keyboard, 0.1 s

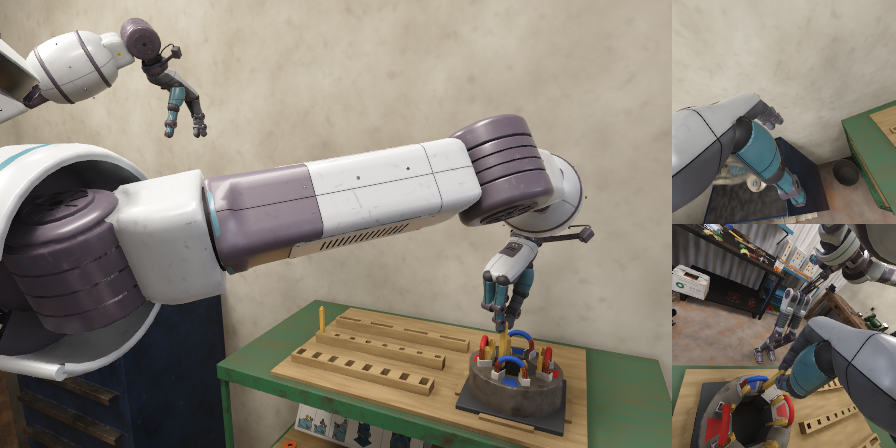R 325 382 838, -7 100 -5, -85 -9 -52, 0, tips 21 44 153, 25 69 155, 8 55 79. L -414 -11 1265, 0 100 0, -30 0 -95, 119, tips 21 14 152, 30 -130 154, 6 -130 154. Base. Camera 582, -1 20 98, 100 3 0

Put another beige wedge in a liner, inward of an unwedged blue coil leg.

R> a1 f8 s1
